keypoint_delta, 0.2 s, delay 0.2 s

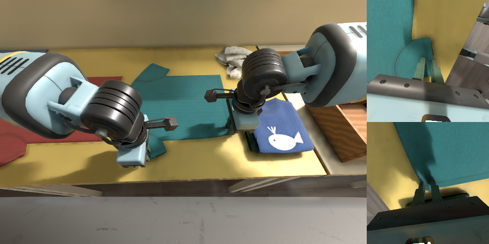R 149 383 214, 0 100 0, -3 0 100, 16. L -107 383 130, 0 100 0, 3 0 -100, 15. Base. Head 0 58. Camera 397, 0 85 53, 100 0 0

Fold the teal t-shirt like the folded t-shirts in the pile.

R499501505502500508502500493 L499501506501500506501500492 B500500500 E500499
